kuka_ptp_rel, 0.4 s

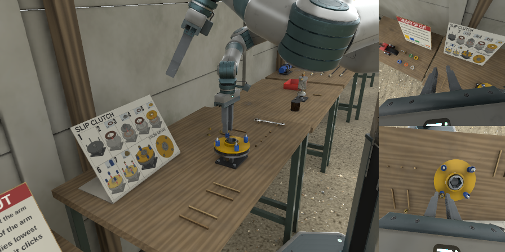R joints 69 31 -98 108 -114 78 -65, 515 -116 123, 0 0 -100, 57 82 0, 22. L joints 82 47 -64 113 -114 98 60, 674 264 467, 48 1 -88, 2 -100 0, 28. Torso joints 929. Base. Camera 544 1033 628, 11 -91 -39, -99 -10 -5

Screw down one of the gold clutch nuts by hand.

R: PTP_REL {A1 4.36, A2 -0.81, A3 -6.18, A4 -0.05, A5 1.93, A6 -4.54, A7 -44.30}
L: PTP_REL {A1 -0.05, A2 0.01, A3 -0.02, A4 0.04, A5 -0.05, A6 -0.03, A7 0.03}
